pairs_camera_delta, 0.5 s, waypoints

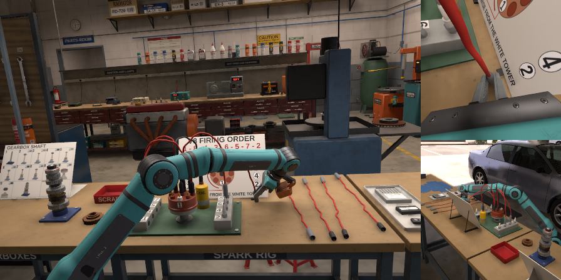R 207 239 1420, -49 71 51, 19 -48 86, 14. Base. Camera 598, -7 -97 -22

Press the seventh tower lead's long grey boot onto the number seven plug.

position x=-7 y=-29 z=-8 rotation rx=+0.0 ry=+0.0 rz=-0.2 grip=-14 | base forward=+0 left=+1 turn_left=+0.0
